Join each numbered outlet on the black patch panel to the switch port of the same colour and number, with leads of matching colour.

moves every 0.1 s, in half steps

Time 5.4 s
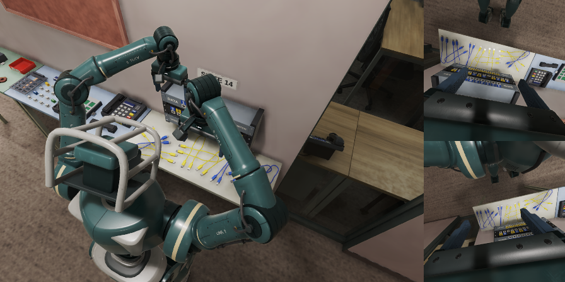C554 R496648352501600500410500544110e529627294 L467658416500600500410500543110e402624385

hold
hold
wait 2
R500506500e500506500 L500506500e500506500
R500520500e500520500 L500520500e500520500
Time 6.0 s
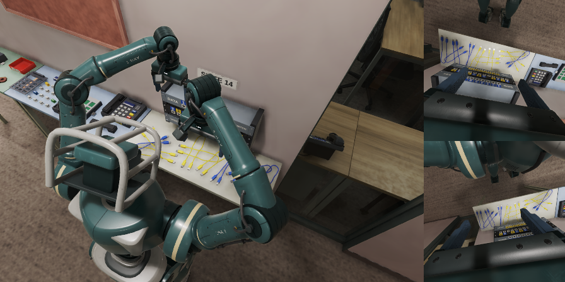C554 R495649352501600500410500544110e529628293 L467659416500600500410500543110e402625385

R500536500e500536500 L500536500e500536500
R500548500e502544499 L500548500e498544501
R500554500e504546499 L500554500e496544501
R500550500e504544499 L500550500e496542501
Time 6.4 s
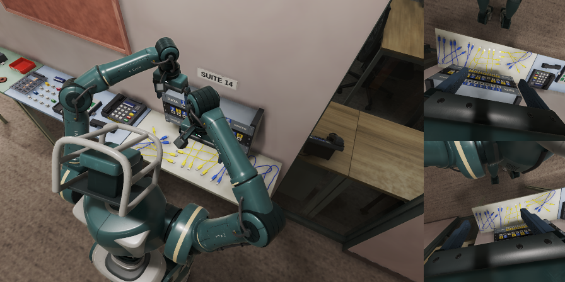C554 R495659352501600500410500544110e530636293 L467669416500600500410500543110e401633385

R500542500e500542500 L500542500e500542500
R500534500e496540501 L500534500e504542499
R500520500e494532502 L500520500e506536498
hold
